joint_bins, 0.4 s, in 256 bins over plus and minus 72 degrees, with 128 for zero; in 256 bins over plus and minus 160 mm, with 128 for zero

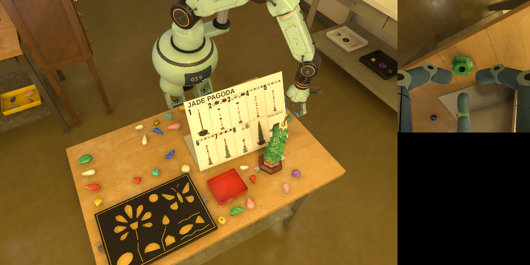R joints -31 45 93 -11 37 96, 437 272 60, -1 -5 -100, 55 -84 4, 35, tips 0 -26 132, 22 13 133, -22 12 133. Torso joints 270. Base. Camera 1027 -472 1029, -55 26 -79, 45 89 -2

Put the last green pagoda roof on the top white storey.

129 133 129 127 122 129 63 128 128 128 128 128 128 128 128 128 128 128 128 128
